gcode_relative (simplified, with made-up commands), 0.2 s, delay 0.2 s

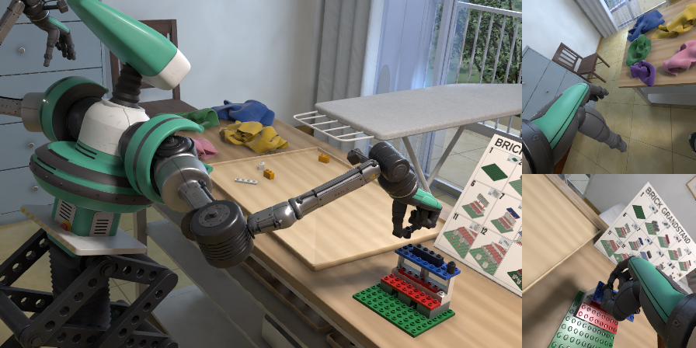R 369 -652 120, 3 -3 -100, 99 -10 4, 4, tips 18 33 106, 19 59 108, 6 45 62, -10 42 56, -22 42 51. L 196 471 289, -2 0 -100, -90 -43 2, 96, tips 15 12 123, 21 -106 124, 4 -106 125, -13 -107 122, -28 -104 102. Base. Camera -658 -1230 719, 66 65 -39, 72 -70 5

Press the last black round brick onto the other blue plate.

T1 G91 G1 X0.2 Y-0.1 Z-7.0 A0.0 B0.0 C0.0 S0.4
T1 M100 (index) 0.2 -1.2 -0.4
T1 M100 (ring) 0.4 1.1 -0.8
